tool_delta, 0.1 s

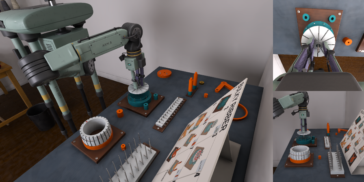R -40 404 668, -1 100 0, -57 0 -82, 25. Base. Camera 516, -6 55 83, 99 11 0

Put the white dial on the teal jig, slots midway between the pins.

R500500515500500500488 B500500500
